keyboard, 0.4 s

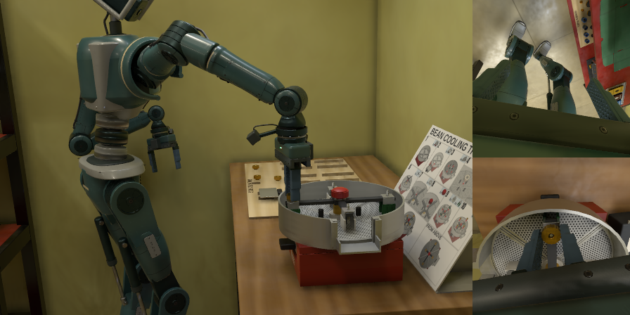R 109 371 1146, -1 100 0, -23 0 97, 26. L -293 512 1968, 13 97 -20, 83 -22 -52, 110. Base. Camera 549, -1 24 97, 100 5 0

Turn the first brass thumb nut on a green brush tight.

R> q5 z13
